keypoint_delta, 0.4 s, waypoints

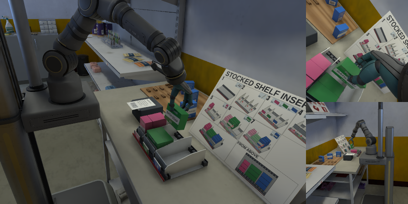R 96 333 631, -20 98 -10, 88 22 42, 28, tips 13 18 105, 18 58 105, 3 59 105. Base. Camera 495, 1 44 90, 100 -3 0

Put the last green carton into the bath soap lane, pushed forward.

R500534500512504507486498495t501510498i500494499m500497499 B500500500
